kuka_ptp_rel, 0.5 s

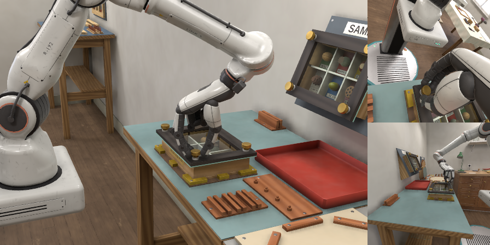R joints 22 26 92 -30 121 154, 475 -147 93, 1 1 -100, -77 64 0, 20, tips 20 47 176, 34 89 178, 9 88 178, -15 61 79, -31 59 72. Torso joints 469. Base. Camera 14 -1145 555, 37 87 -33, 92 -39 1

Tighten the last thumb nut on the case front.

PTP_REL {A1 -12.74, A2 -4.71, A3 6.82, A4 -22.01, A5 -5.94, A6 -34.26}
GRIP(32.2)
SET_thumb({thumb_x 0.9, thumb_y -5.6, thumb_z 0.6})
SET_index({index_x -1.0, index_y 4.0, index_z 0.5})
SET_middle({middle_x 0.0, middle_y 4.8, middle_z 0.8})
SET_ring({ring_x 0.5, ring_y -4.0, ring_z 11.6})
SET_little({little_x 0.3, little_y -3.0, little_z 9.1})
